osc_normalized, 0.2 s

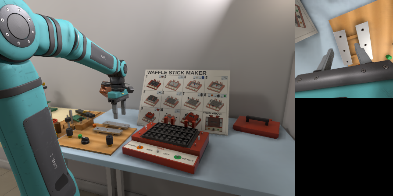R 486 -45 75, -1 -1 -100, -95 30 0, 57. Camera -349 -310 368, 96 14 -24, 14 -99 -2

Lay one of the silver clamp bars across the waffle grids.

[0.035, 0.074, -0.118, -0.001, 0.000, 0.015, -0.04]
